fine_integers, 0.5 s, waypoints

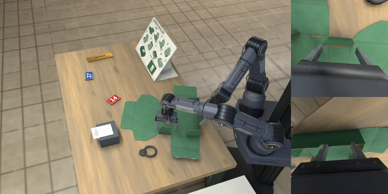R 409 45 90, 35 0 -94, 1 100 0, 66. L 619 94 44, -1 0 -100, 100 -1 -1, 98. Base. Camera 687 1128 1350, 4 -70 -72, -100 -8 3
40902,4541,9043,178,27795,-34,6639,61856,9371,4351,-22320,-22021,68,9783,0,0,0

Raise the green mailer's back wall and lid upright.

41009,4458,7893,186,27908,1,6635,61133,12122,4318,-22342,-22062,-2,9783,-9,-9,-1
